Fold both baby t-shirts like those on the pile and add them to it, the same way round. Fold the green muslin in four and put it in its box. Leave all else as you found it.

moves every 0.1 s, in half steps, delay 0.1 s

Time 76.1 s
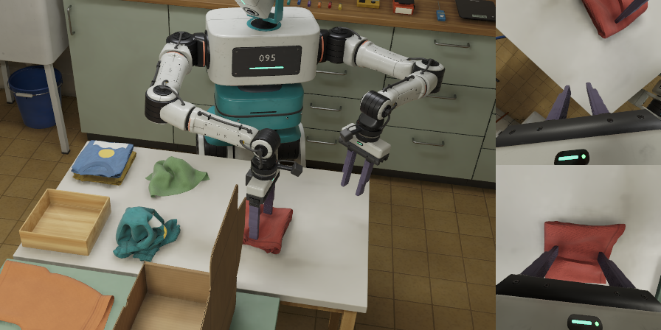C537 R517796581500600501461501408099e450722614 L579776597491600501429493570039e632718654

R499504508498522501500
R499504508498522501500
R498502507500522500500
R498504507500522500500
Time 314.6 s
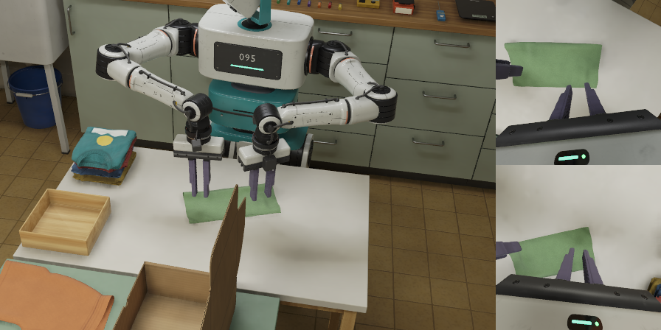C537 R476786601502600491401503512021e413712649 L516785597499600509593498537032e591716610

R519498533496478501500 L476500496500510503500
R521500532496478501500 L476502496501510502497
R527502532498482501500 L473502496500508500500
R531502534498486501500 L469504497497506500500
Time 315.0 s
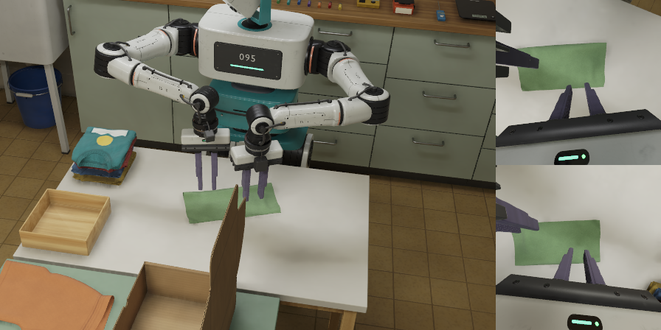C537 R480786608503599488400502495026e412711650 L511785596498600509596499529032e586716608

R538504534498488501500 L465506495497506500500
R541506531497488500500 L465508495498506501500
R541510528497488500500 L466512494498506501500
R536512525498490501500 L471514496497506500500
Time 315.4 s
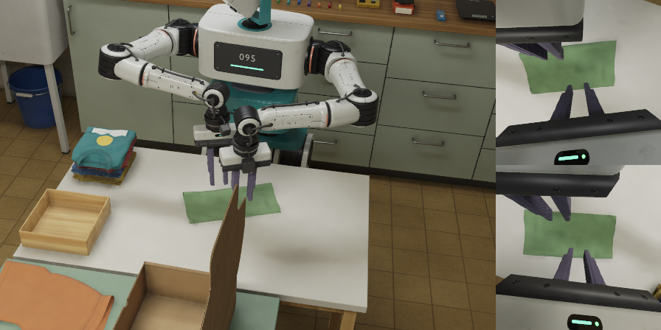C537 R489787615504599486401502486026e415711648 L504786596499600508597499525029e578717607

R527514517498490501500 L477518498497504500500
R517516512498490501500 L486520499498504501500
R509522505 L494526499e497506500
R503530500 L499530498
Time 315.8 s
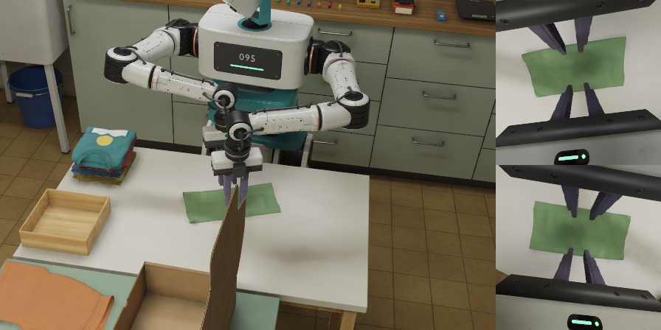C537 R494791618503599485402500478026e419712646 L499791595499600507598500521029e573719607

R499530498e503510497 L499528498
R499524498 L500524500
R500512500 L501514502
hold
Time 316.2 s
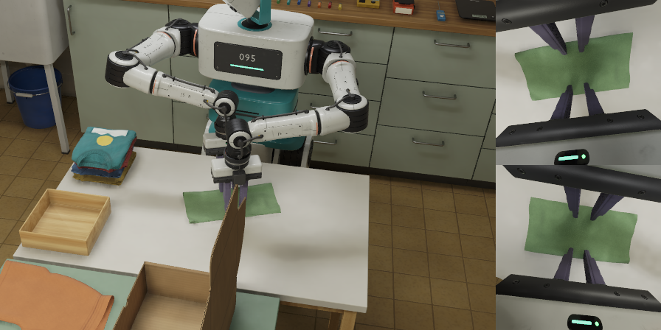C537 R494796618503599485402500479026e420714645 L499796595499600507598500521029e573721607

R500500500
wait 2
R500504500 L500504500
R500510497 L500506500
R500512497 L500508500
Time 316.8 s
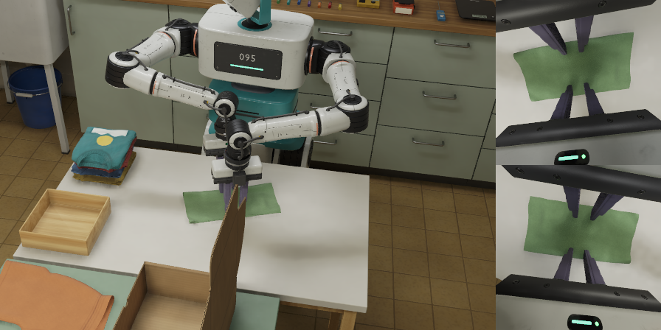C537 R494797618503599485402500479026e420715645 L499797595499600506598500521029e573722607

R502512499
R500512500
R500510500 L500502500
R498506501 L500504500
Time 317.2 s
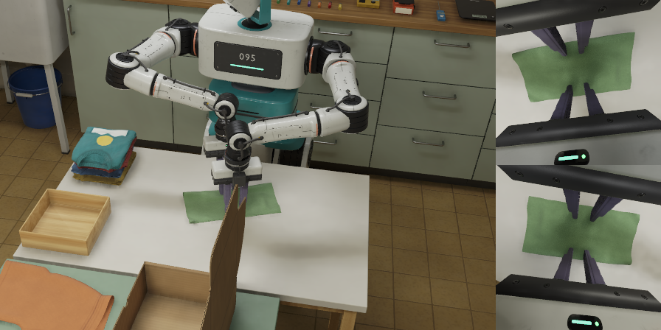C537 R494798618503599485402500479026e420716645 L499798595499600506598500521029e573722607

R498506501500500500497 L499504498500500500495
hold
R500504500 L500504500500500500493
L500504500500500500504
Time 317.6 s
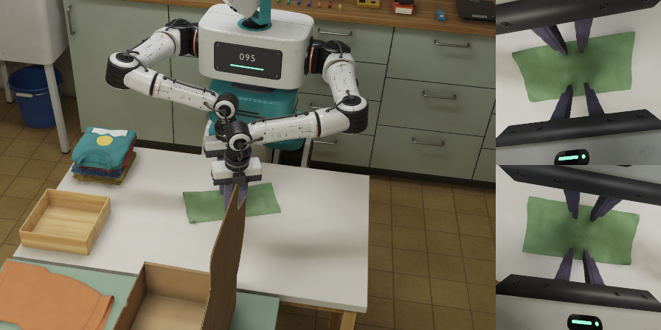C537 R494798618503599485402500479023e420716645 L499798595499600506598500522029e573722607

L500504500
L500506500
R500504503500500500495 L500506500500500500497
hold
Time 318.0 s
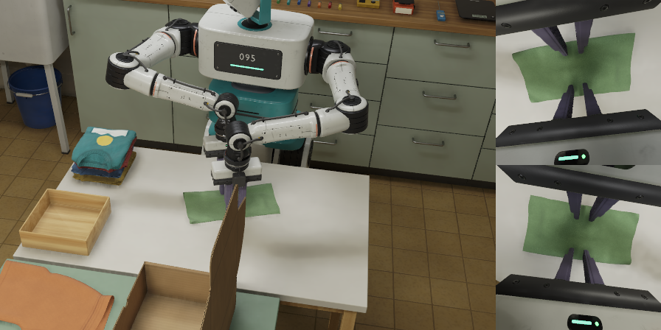C537 R494798618503599485402500479019e420716645 L499798595499600506598500522023e573722607

hold
R500506500 L500504500
hold
hold
R498504501502500499496 L500506500500500500495
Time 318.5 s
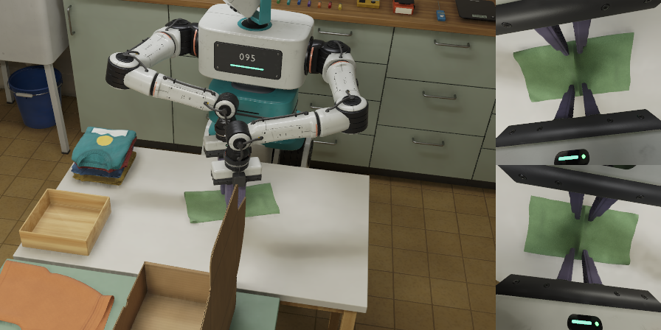C537 R494798618503599485402500479019e420716645 L499798595499600506598500522019e573722607

hold
hold
R501506502
R501506502500500500496 L501506502502502499496
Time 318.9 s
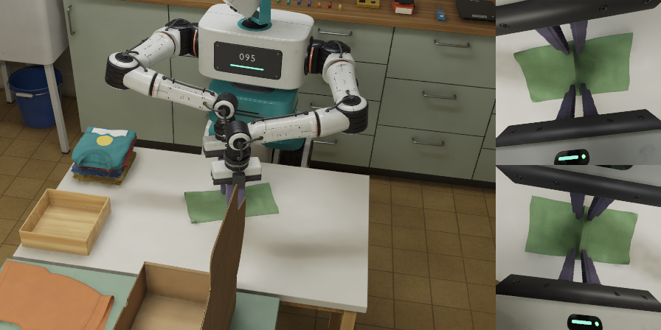C537 R494798618504599485402500479015e420716645 L499798595499600505598500522015e573722607

hold
R501504502500500500497 L500506500501500502497
hold
R500506500502498499497 L501504502500500500497
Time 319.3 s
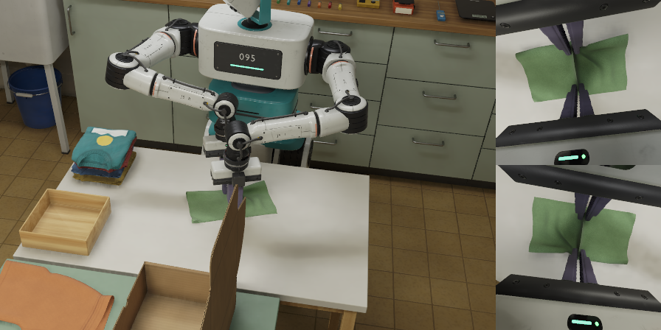C537 R494798618503599484402500479007e420716645 L499798595499600506598500521006e573722607

hold
L502506499
hold
L502504499
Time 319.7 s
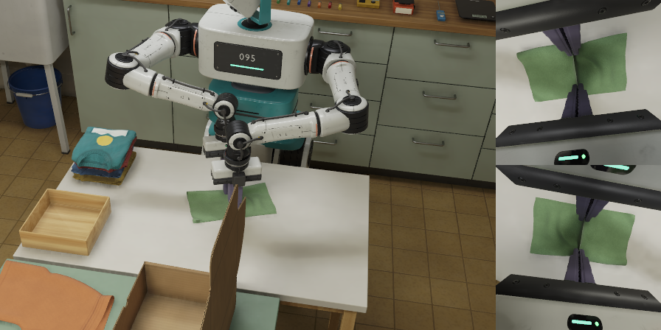C537 R494798618504599485402501478002e420716645 L499798595499600506598500521003e573722607

hold
hold
hold
hold
hold
hold
hold
hold
hold
hold
L502502499
hold
L502504499
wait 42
R500500503501502502500 L502496499
R498492504 L502488499502498499500
R500480503 L500476497
R500470503501500502500 L499468498
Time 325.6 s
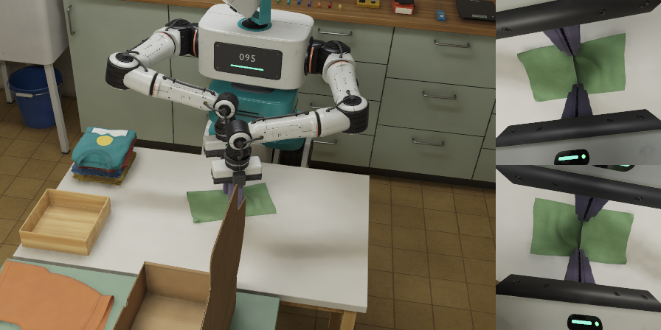C537 R494797618503599485402500479002e420715645 L499797595499600506598500521003e573722607

R500466503 L500462497
R501464502 L500460497
R498462501 L499460498
R498460501 L499460498
